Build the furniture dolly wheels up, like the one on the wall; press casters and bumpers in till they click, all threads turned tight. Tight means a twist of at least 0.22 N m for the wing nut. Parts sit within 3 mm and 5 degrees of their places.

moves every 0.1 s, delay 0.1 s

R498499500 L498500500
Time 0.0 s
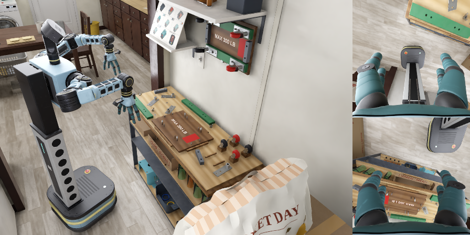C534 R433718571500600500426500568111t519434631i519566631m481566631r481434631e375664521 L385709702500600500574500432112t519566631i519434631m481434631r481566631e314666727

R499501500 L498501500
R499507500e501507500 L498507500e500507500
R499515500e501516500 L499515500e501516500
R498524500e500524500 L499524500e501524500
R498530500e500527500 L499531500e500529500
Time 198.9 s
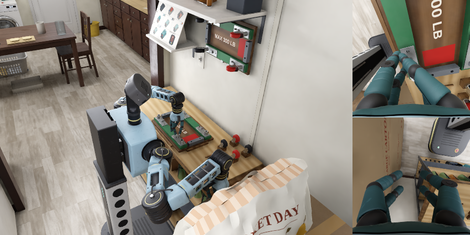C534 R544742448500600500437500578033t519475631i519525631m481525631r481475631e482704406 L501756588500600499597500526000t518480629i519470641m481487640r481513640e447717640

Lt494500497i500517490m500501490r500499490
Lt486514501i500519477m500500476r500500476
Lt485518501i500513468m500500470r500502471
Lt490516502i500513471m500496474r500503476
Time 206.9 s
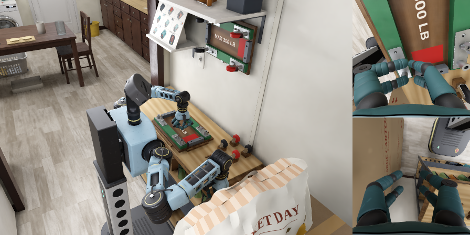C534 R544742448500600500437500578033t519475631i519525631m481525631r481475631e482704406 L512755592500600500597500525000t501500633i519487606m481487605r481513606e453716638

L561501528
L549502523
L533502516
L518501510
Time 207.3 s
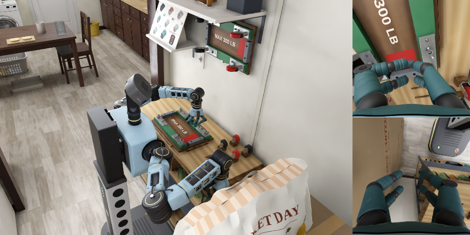C534 R544742448500600500437500578033t519475631i519525631m481525631r481475631e482704406 L532755601499600499597501525000t501500633i519487606m481487605r481513606e464715631

hold
hold
hold
hold
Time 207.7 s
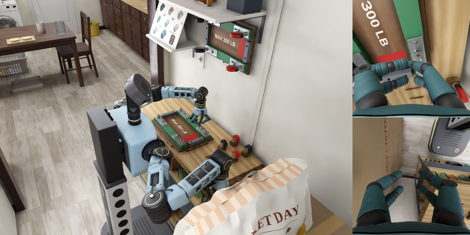C534 R544742448500600500437500578033t519475631i519525631m481525631r481475631e482704406 L537756603500600500597500525000t501500633i519487606m481487605r481513606e466714629

L499508501
L498516501
L498521501500499500500
L498519502
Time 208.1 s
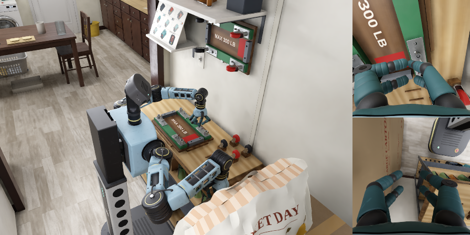C534 R544742448500600500437500578033t519475631i519525631m481525631r481475631e482704406 L537759604500600500597500525000t501500633i519487606m481487605r481513606e466715629

L497513509
L497507518
L503502522
L511501522
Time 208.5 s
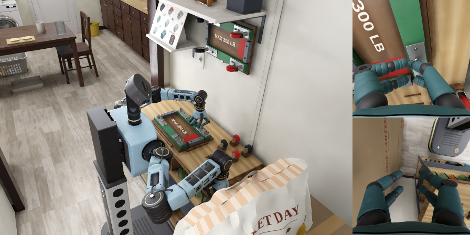C534 R544742447500600501437500578033t519475631i519525631m481525631r481475631e482704406 L537763606500600500597500525000t501498632i519487606m481487605r481513606e465717630

L521501513
L525500501t500503501
L521500487t500504501
L512499478
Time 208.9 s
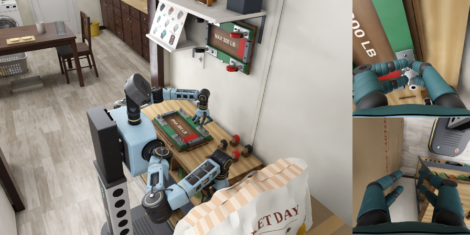C534 R544742448500600500437500578033t519475631i519525631m481525631r481475631e482704406 L543763610500600500597500526000t502497632i519487606m481487605r481513606e468717628

L499499475t499505501
L487499477
L477500486
L473500498t499500500
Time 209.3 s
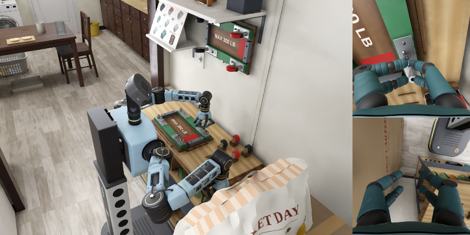C534 R544742448500600500437500578033t519475631i519525631m481525631r481475631e482704406 L543763603500600501597500526000t502504633i519487606m481487605r481513606e471717625

L476500511t499499500
L483500521t499495498
L496501528t500496498
L508501529t500496498
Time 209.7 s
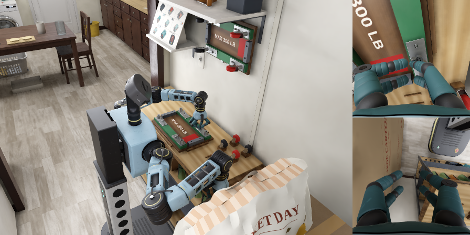C534 R544742447500600501437500578033t519475631i519525631m481525631r481475631e482704405 L537763605501600500597499525000t501502633i519487606m481487605r481513606e465718630

L519502519t500498499
L525501504t499499500
L522500489
L515499479
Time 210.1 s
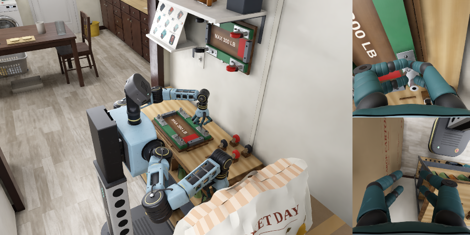C534 R544742448500600500437500578033t519475631i519525631m481525631r481475631e482704406 L542764611500600500597500526000t501496631i519487606m481487605r481513606e467717628

L502499475t499504501
L490500475t499504501
L479500484t499503500
L473500495t499500500
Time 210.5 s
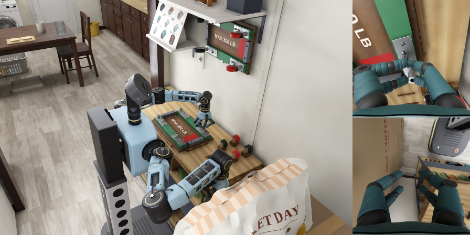C534 R544742448500600500437500578033t519475631i519525631m481525631r481475631e482704406 L544764603500600501597500526000t501502633i519487606m481487605r481513606e471717625

L475500509t499498499
L481500519
L493500527t499495498
L505501528t500496498
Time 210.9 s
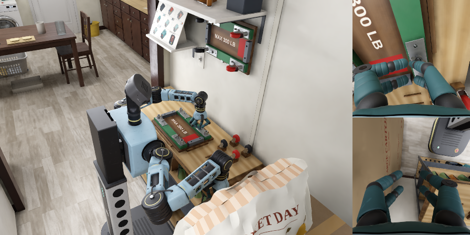C534 R544742447500600501437500578033t519475631i519525631m481525631r481475631e482704405 L537763604501600500597499525000t501502633i519487606m481487605r481513606e466718630

L517501521
L524501508
L523500492
L517499481
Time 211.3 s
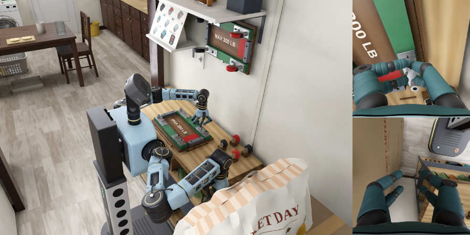C534 R544742448500600500437500578033t519475631i519525631m481525631r481475631e482704406 L542764611500600500597500526000t502495630i519487606m481487605r481513606e467717628

L505499475t499504502
L493500475t498505502
L481500482
L473500493
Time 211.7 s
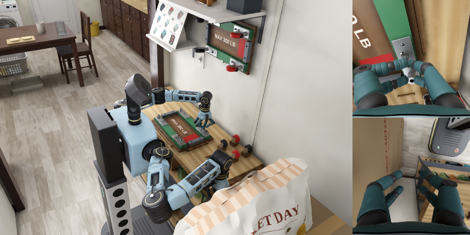C534 R544742448500600500437500578033t519475631i519525631m481525631r481475631e482704406 L544764604500600500597500526000t501502633i519487606m481487605r481513606e471717625

L474500506t499499499
L479500517
L491500525t499496499
L503501529t499496498
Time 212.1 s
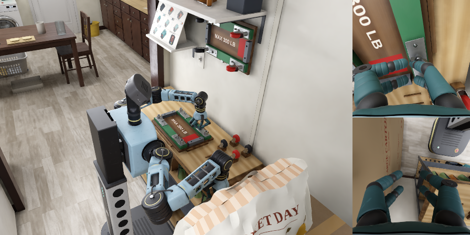C534 R544742447500600501437500578033t519475631i519525631m481525631r481475631e482704405 L537764604501600500597499525000t501502633i519487606m481487605r481513606e466718630

L515502523
L523502511
L524500495t499502500
L519499483t499503501
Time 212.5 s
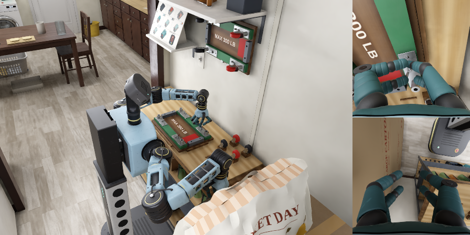C534 R544742448500600500437500578033t519475631i519525631m481525631r481475631e482704406 L541764611500600500597500526000t501496631i519487606m481487605r481513606e467718629

L507499476t499504501
L495499474t499505501
L483500480t499503501
L475500490
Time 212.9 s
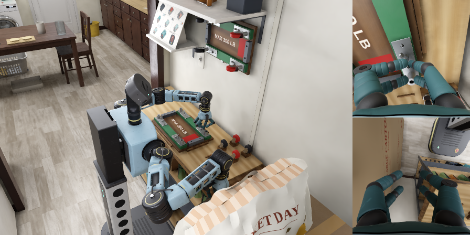C534 R544742448500600500437500578033t519475631i519525631m481525631r481475631e482704406 L544764604500600500597500526000t501502633i519487606m481487605r481513606e471717625

L475500504
L479500514
L486500515
L492501513t500496498
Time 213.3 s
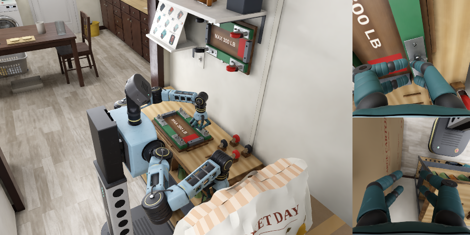C534 R544742447500600501437500578033t519475631i519525631m481525631r481475631e482704405 L538764603501600500597499525000t501503634i519487606m481487605r481513606e466718629

Lt500497498
Lt500496498
hold
Lt499500500
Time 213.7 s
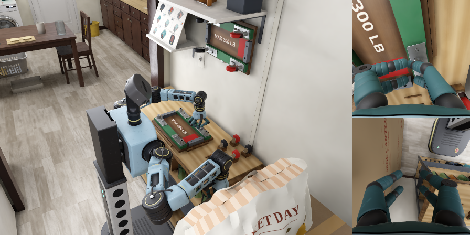C534 R544742448500600501437500578033t519475631i519525631m481525631r481475631e482704405 L536764606500600500597500525000t501497631i519487606m481487605r481513606e464718630

L500500502
L500498499t499503501
L500493498499500500500t499504501
L500487498t499505502
